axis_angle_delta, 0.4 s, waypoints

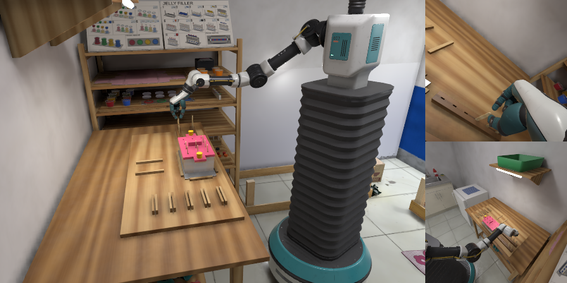R 543 -585 141, 0 0 -100, 91 -41 0, 2, tips 15 35 124, 16 60 125, 6 43 74, -10 40 66, -22 40 59. Base. Camera 1268 723 630, -54 -74 -39, -81 59 -2

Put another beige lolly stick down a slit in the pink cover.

position: 0.1 0.1 -2.2; rotation: -0.30 -0.50 -0.81 0.3; gripper: 0.1; thumb: 0.0 0.6 0.0; index: 0.1 -0.8 0.0; middle: 0.0 0.0 0.0; ring: 0.0 0.0 0.0; little: 0.0 0.0 0.0
base: 0.0 0.0 0.0
